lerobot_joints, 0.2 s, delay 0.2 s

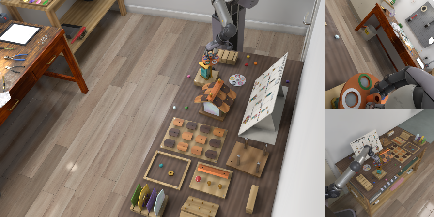R joints 163 48 -17 73 -76 -87 113, 342 -600 200, -3 -3 -100, -66 -75 4, 10, tips 12 29 104, 20 51 106, 5 51 105, -8 36 47. Torso joints 737. Base. Camera 1417 -1561 1527, -56 30 -77, 61 78 -13
{"j1.pos": 162.9, "j2.pos": 48.3, "j3.pos": -17.0, "j4.pos": 72.9, "j5.pos": -76.2, "j6.pos": -87.2, "j7.pos": 112.6, "grip.pos": 12, "thumb_x.pos": 12.4, "thumb_y.pos": 29.1, "thumb_z.pos": 104.2, "index_x.pos": 19.5, "index_y.pos": 51.3, "index_z.pos": 105.6, "middle_x.pos": 5.3, "middle_y.pos": 51.4, "middle_z.pos": 105.5, "ring_x.pos": -8.4, "ring_y.pos": 35.9, "ring_z.pos": 47.1, "t1.pos": 736.8, "forward.pos": 0.0, "left.pos": 0.0, "turn_left.pos": 0.0}

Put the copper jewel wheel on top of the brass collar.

{"j1.pos": 162.2, "j2.pos": 48.7, "j3.pos": -17.1, "j4.pos": 73.1, "j5.pos": -76.0, "j6.pos": -86.7, "j7.pos": 112.9, "grip.pos": 0, "thumb_x.pos": 13.2, "thumb_y.pos": 41.5, "thumb_z.pos": 100.0, "index_x.pos": 18.1, "index_y.pos": 43.6, "index_z.pos": 103.2, "middle_x.pos": 5.1, "middle_y.pos": 44.3, "middle_z.pos": 102.6, "ring_x.pos": -8.4, "ring_y.pos": 35.9, "ring_z.pos": 47.0, "t1.pos": 736.8, "forward.pos": -0.2, "left.pos": -0.1, "turn_left.pos": 0.0}
